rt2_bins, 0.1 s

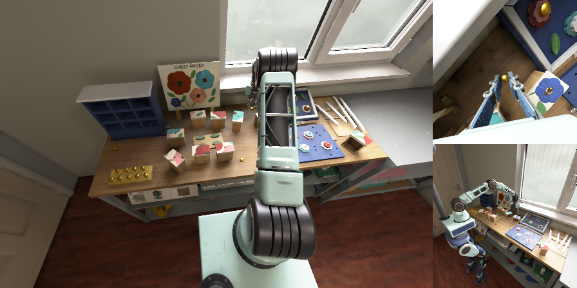R 708 -193 94, 19 -11 -98, -50 -87 0, 19. Base. Head -8 54. Camera -7 125 740, 58 -8 -81, -14 -99 0

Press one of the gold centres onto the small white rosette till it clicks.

0 117 120 140 128 128 128 237 128 128 128 128 128
